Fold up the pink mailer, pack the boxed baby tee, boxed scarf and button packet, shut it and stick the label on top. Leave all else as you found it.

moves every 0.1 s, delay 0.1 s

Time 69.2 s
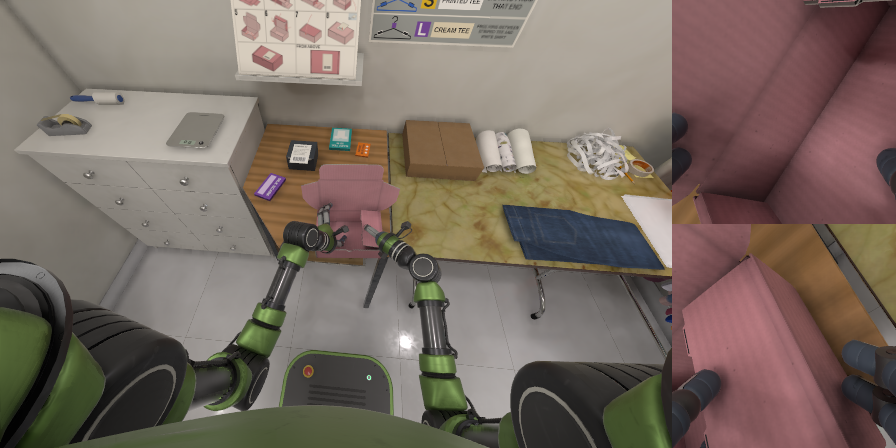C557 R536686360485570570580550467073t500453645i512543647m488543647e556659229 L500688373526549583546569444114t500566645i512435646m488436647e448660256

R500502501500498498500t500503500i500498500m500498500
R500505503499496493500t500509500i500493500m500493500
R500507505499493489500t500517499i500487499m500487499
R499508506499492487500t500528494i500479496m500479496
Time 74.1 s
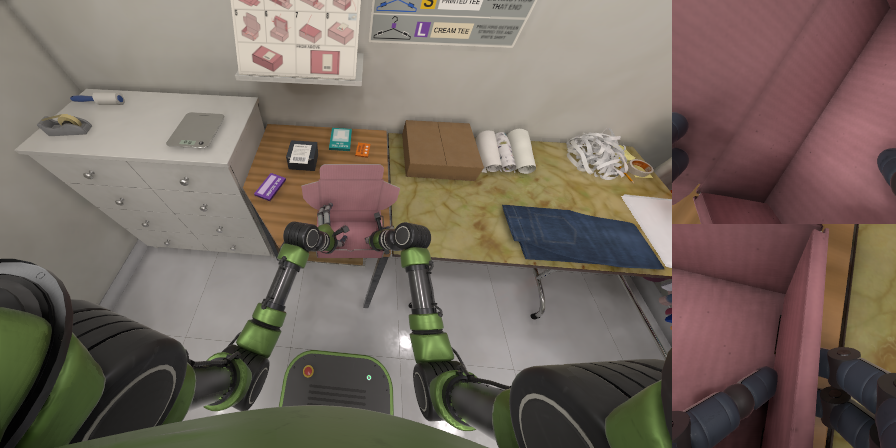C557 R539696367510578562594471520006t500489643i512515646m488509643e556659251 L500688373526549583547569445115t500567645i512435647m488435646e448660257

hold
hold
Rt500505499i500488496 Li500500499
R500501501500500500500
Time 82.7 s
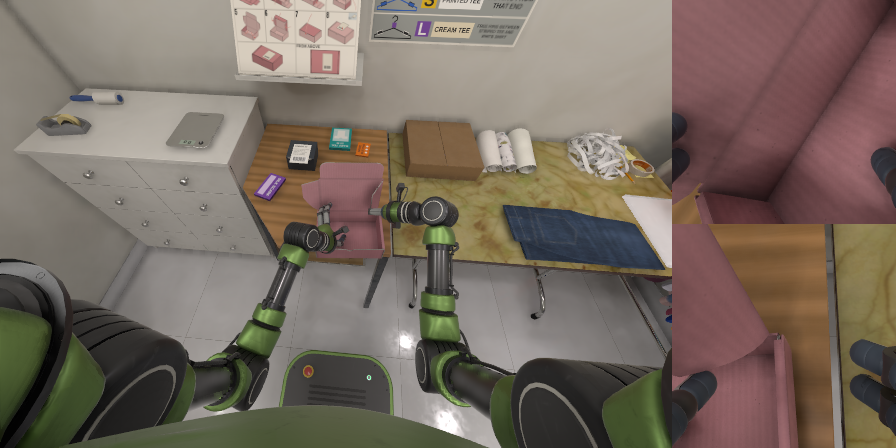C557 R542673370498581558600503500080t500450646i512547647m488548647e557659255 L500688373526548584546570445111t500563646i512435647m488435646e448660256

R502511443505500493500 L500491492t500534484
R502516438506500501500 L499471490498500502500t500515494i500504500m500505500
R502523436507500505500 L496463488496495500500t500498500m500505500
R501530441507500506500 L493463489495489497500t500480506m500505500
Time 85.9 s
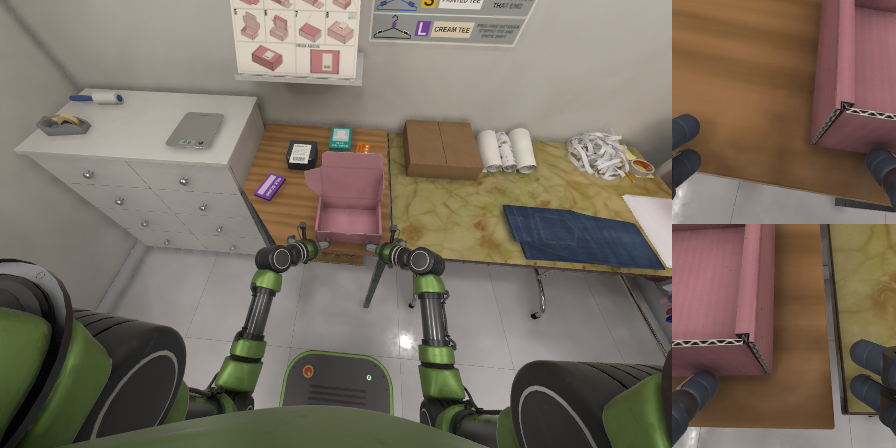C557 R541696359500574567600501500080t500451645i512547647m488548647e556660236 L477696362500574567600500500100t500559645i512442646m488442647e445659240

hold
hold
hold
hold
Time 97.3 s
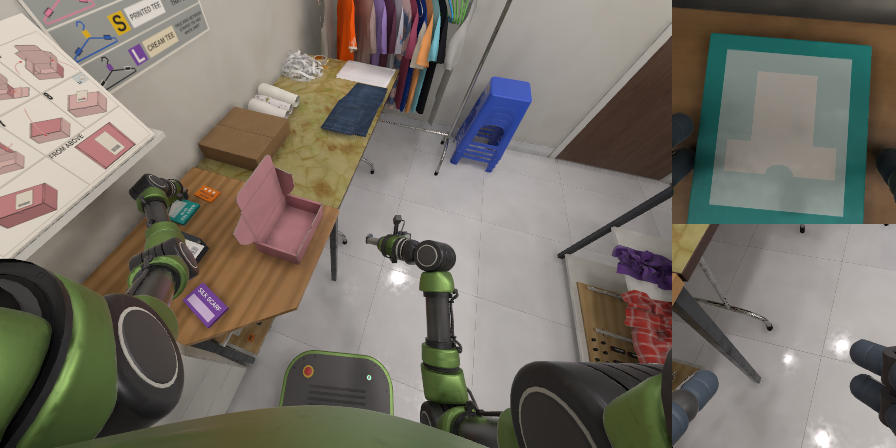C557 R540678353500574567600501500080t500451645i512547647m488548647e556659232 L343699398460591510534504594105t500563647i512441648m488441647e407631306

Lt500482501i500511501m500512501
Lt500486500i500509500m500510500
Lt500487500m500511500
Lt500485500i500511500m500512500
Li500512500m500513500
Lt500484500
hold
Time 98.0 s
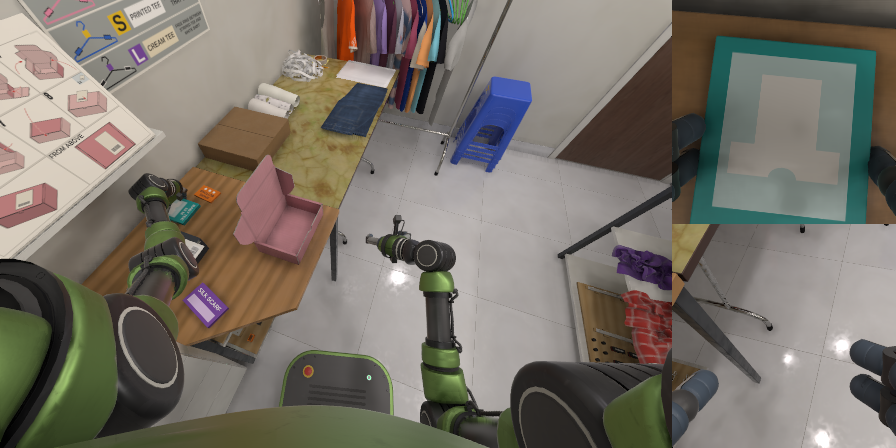C557 R540678353500574567600501500080t500451645i512547647m488548647e556659232 L343699398460591510533505594095t500557646i512445647m488445647e407631306

Lt500482500i500513500m500514500
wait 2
R523498496499503500500 L502498498
R545497493499506500500 L502494498
R564496490498509500500 L502489498
R569496489498510500500 L505483499500501501500
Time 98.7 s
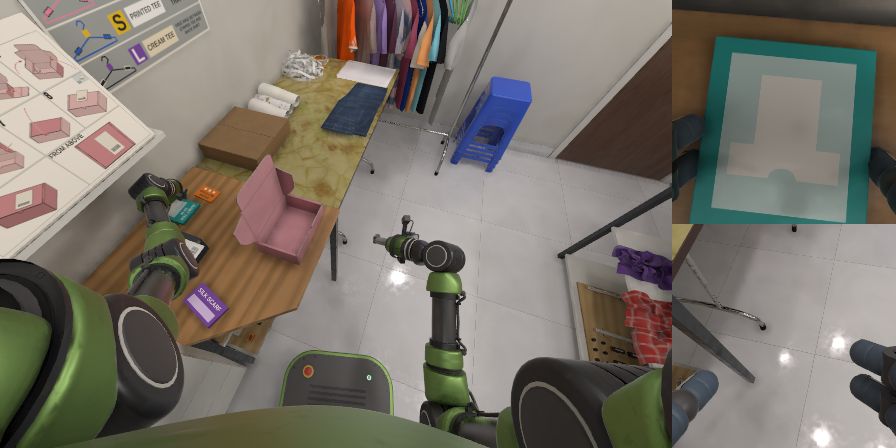C557 R552677351503575566600501495080t500451645i512547647m488548647e555659231 L343698397460591509533505594095t500556645i512445647m488445647e408631305

R570495489498510500500 L523479497503506503500
R567495490498509499500 L542476493507512506500
R548497493499507499500 L553469483510516508500
R527499496 L551461474511517509500
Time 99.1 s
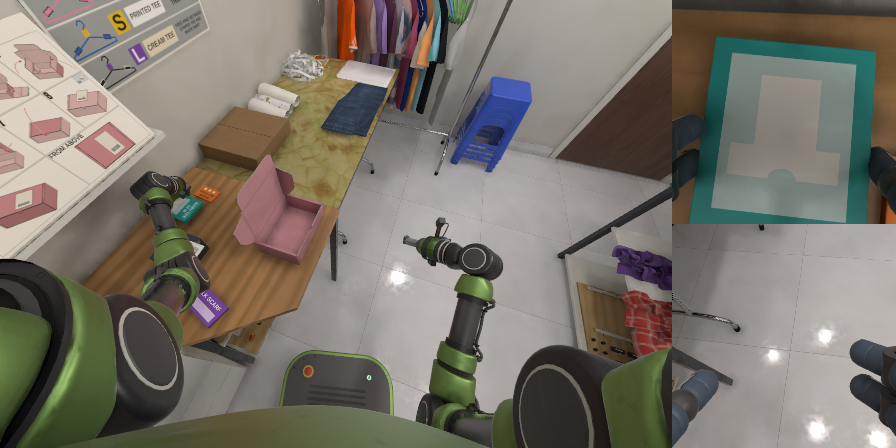C557 R573676348510576564599500485080t500451645i512547647m488548647e554660233 L353691396457588519543501590095t500556645i512445647m488445647e417642296

R509499498 L544454466510517509500
L538450463509516509500
L534448463509516508500
R500500500500500500500 L532446465509516508500
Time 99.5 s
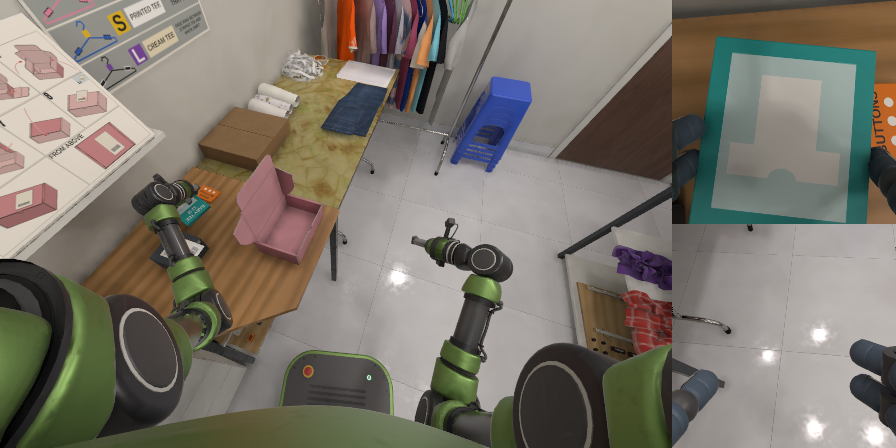C557 R575676348511576564599500483080t500451645i512547647m488548647e554660234 L367675385454580538560497580095t500556645i512445647m488445647e427653280

L533445468509516508500
R501500499 L535444472509516508500
L539444477509516508500
L541445481509517508500
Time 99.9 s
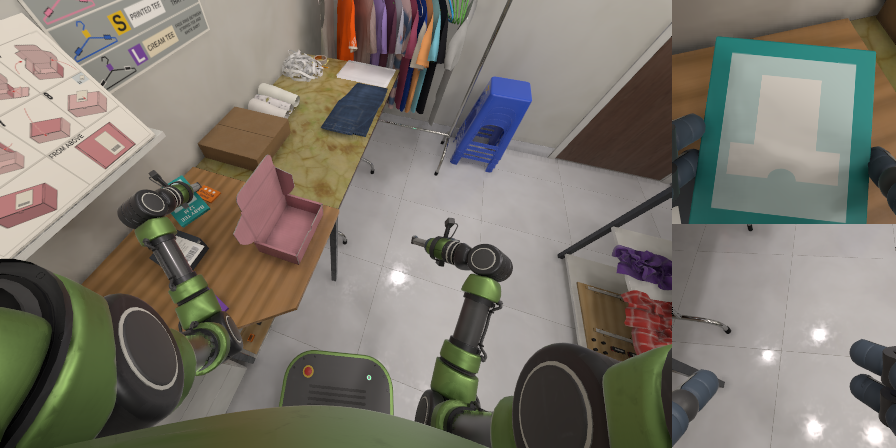C557 R575676348511576563599500483080t500451645i512547647m488548647e554660234 L378656376455571554574495567095t500556645i512445647m488445647e433657270

L544446485509517508500
L546447487509517508500
L546447486509518507500
L545447483509518507500
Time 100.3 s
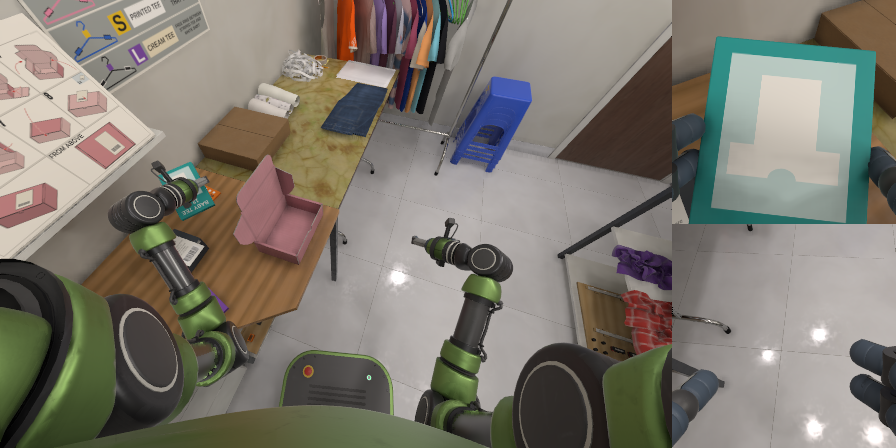C557 R575676348511576563599500483080t500451645i512547647m488548647e554660234 L393639372461561569586497551095t500556645i512445647m488445647e436658266

L540448475509518507500
L534452469508516507500
L522466474506511505500
L511481485
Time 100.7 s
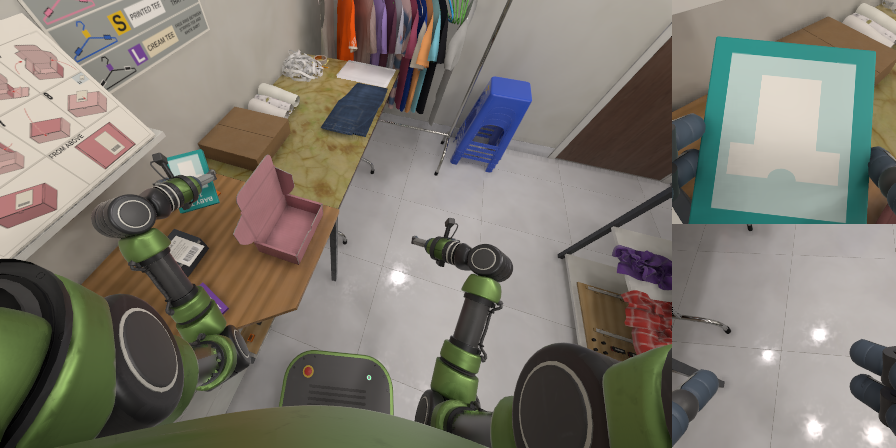C557 R575676348511576563599500483080t500451645i512547647m488548647e554660234 L405623363470551581594500535095t500556645i512445647m488445647e437658264

hold
hold
hold
hold
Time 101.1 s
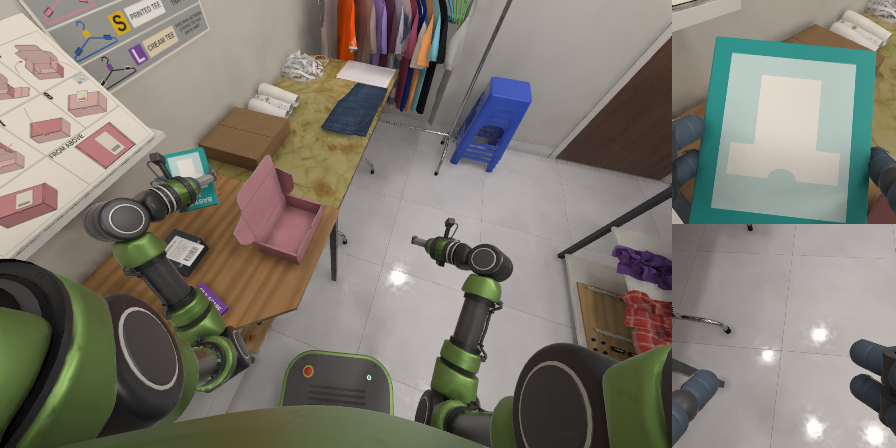C557 R575676348511576563599500483080t500451645i512547647m488548647e554660234 L406621363471550582594500533095t500556645i512445647m488445647e437658264

hold
hold
R500499499
L500498499
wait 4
B500497505
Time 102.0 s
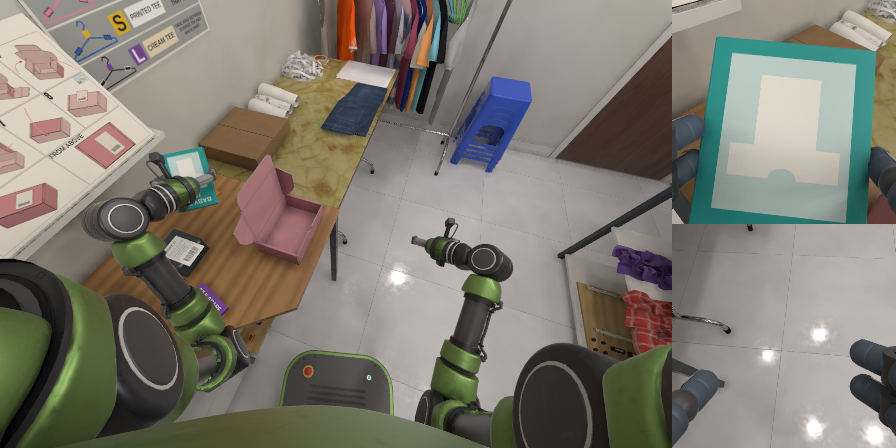C557 R575676348511576563599500483080t500451645i512547647m488548647e554660234 L406621363471550582594500533095t500556645i512445647m488445647e437658264

B501491513
B503483523
B504477532
B505471541
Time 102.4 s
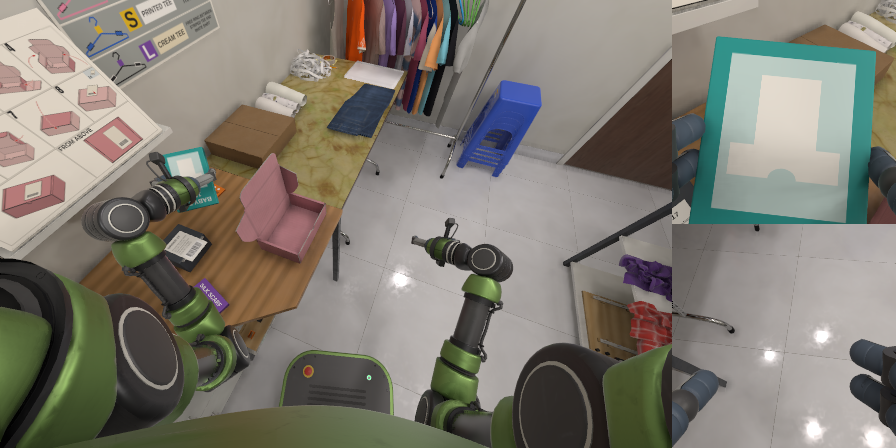C557 R576676348511576564599500483080t500451645i512547647m488548647e554660233 L407621363472550582594500533095t500556645i512445647m488445647e437658265

R502500499 L502499499 B506465550
B508459558
B509455564
B510451570
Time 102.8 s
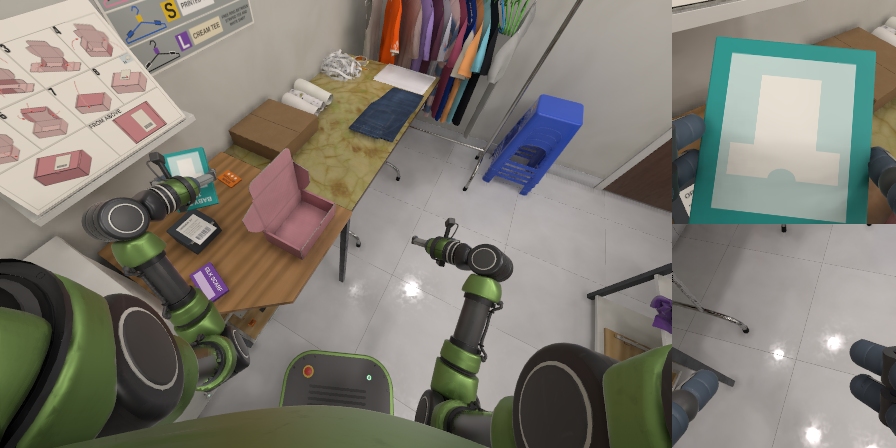C557 R576676348511576564599500483080t500451645i512547647m488548647e554660234 L406621363472550582594500533095t500556645i512445647m488445647e437658265

B511447576
B512444580
B513443582
B513442584
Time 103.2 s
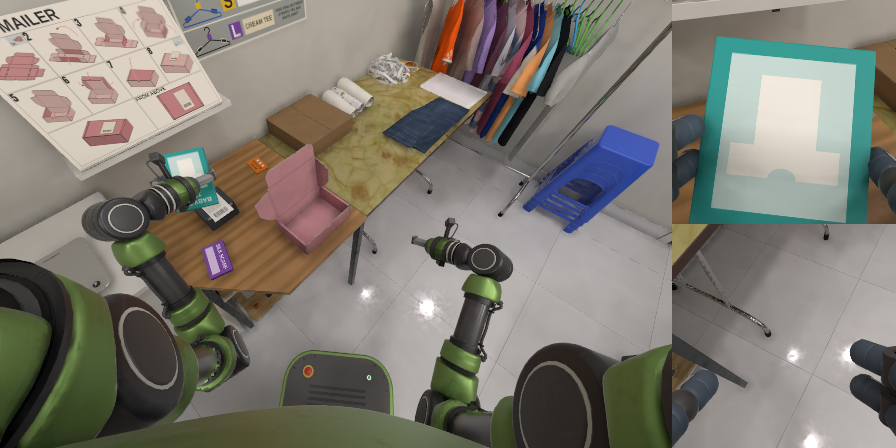C557 R575676348511576564599500483080t500451645i512547647m488548647e554660235 L406621363472550582594500533095t500556645i512445647m488445647e437658265

B513441585
B512441585
B512442583
B512444580
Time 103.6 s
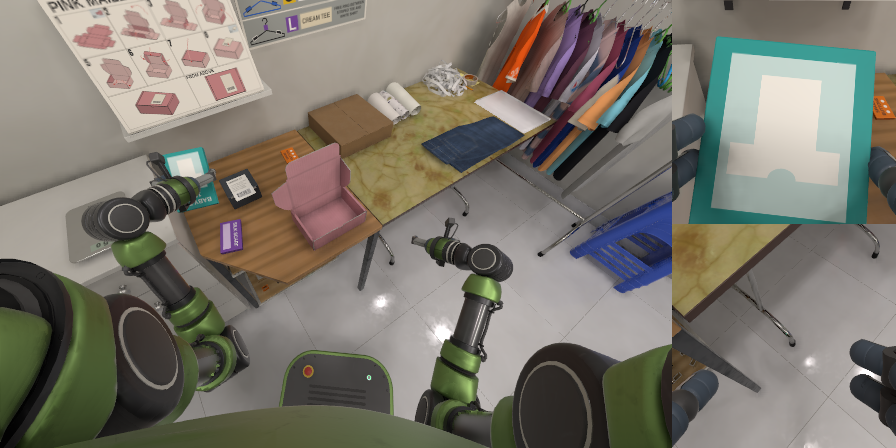C557 R575676348511576563599500483080t500451645i512547647m488548647e554660234 L406621363472550582594500533095t500556645i512445647m488445647e436658265

B511447576
B510451571
B509455565
B508459558
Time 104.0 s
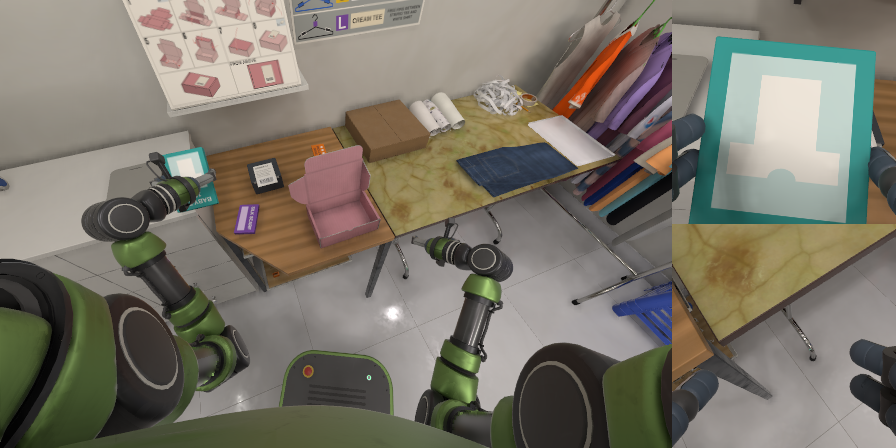C557 R575676348511577563599500483080t500451645i512547647m488548647e553660234 L406621363471550582594500533095t500556645i512445647m488445647e436658265

B507464551
B506470543
B504477534
B502483524
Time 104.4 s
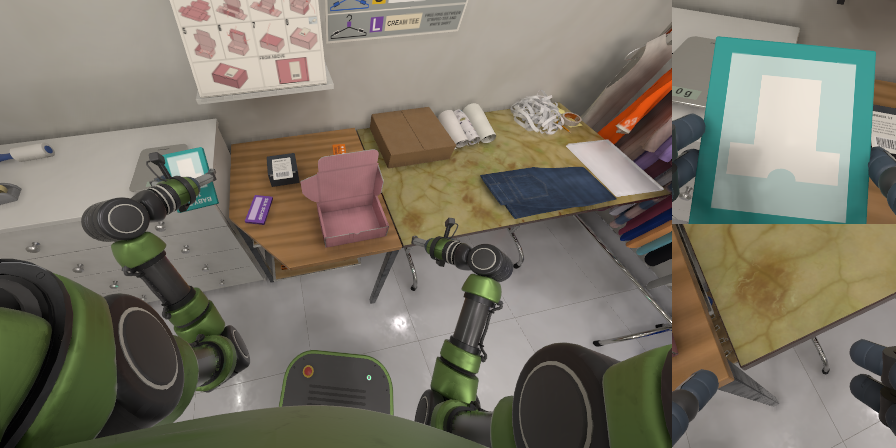C557 R575676348511577563599500483080t500451645i512547647m488548647e553660234 L406621363471550582594500533095t500556645i512445647m488445647e436658264

B501490514
hold
hold
hold
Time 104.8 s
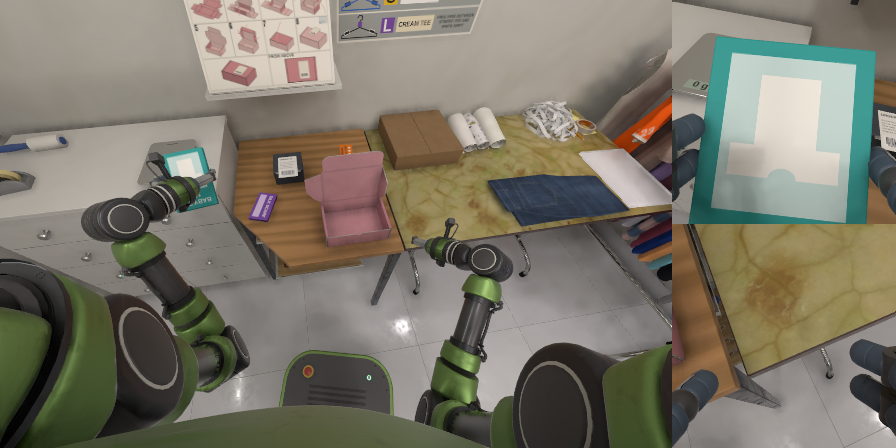C557 R575676348511576563599500483080t500451645i512547647m488548647e553660234 L406621362471550582594500533095t500556645i512445647m488445647e436658264

hold
hold
L505502498501505507500
L509506497503509513500
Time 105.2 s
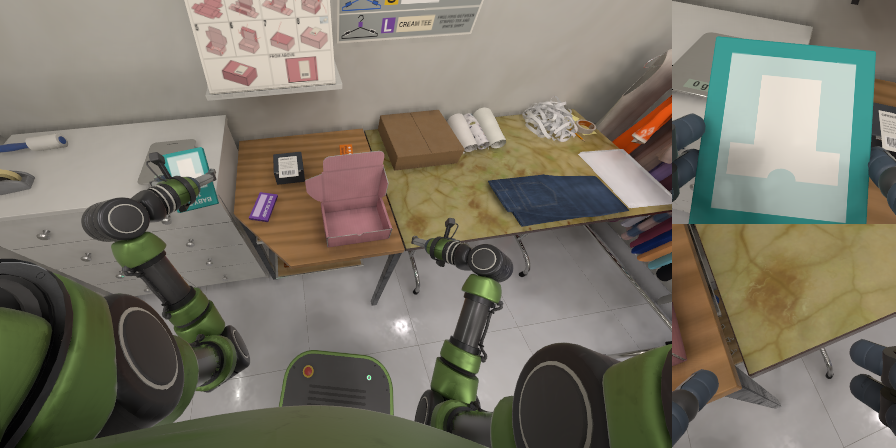C557 R575676348511577563599500483080t500451645i512547647m488548647e554660234 L406621363472550582595501532095t500556645i512445647m488445647e437658264

L511510497504513518500
L512511497504514520500
L512510497504514520500
L513511497503514520500
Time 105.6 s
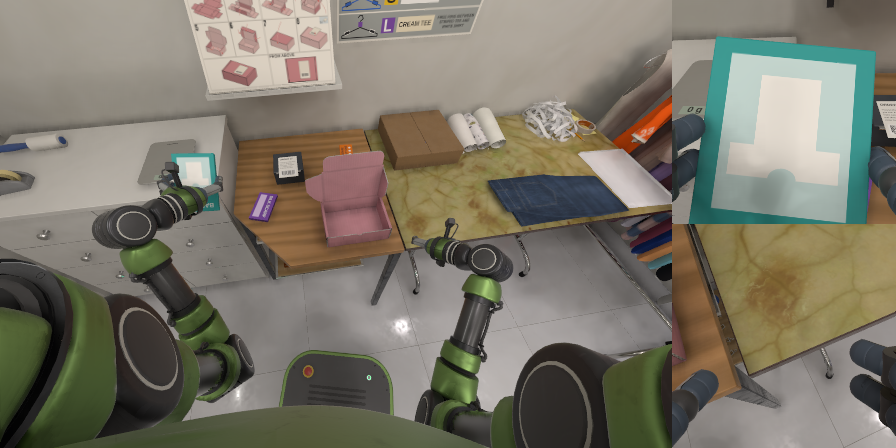C557 R575676348511576563599500483080t500451645i512547647m488548647e554660234 L410624362475540588596521518095t500556645i512445647m488445647e441659259

L513510497504514520500
L512511497504514520500
L512510497504514520500
L512511497503514520500
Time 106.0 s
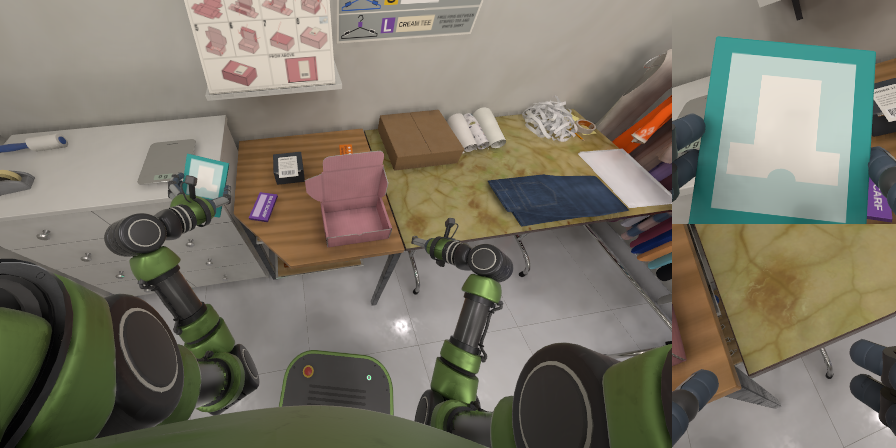C557 R575676348511576563599500483080t500451645i512547647m488548647e554660234 L414628362481530593590543504095t500556645i512445647m488445647e444660254

L512510498503514521500
L511511498503514521500
L511510498504515520500
L511510497504515520500
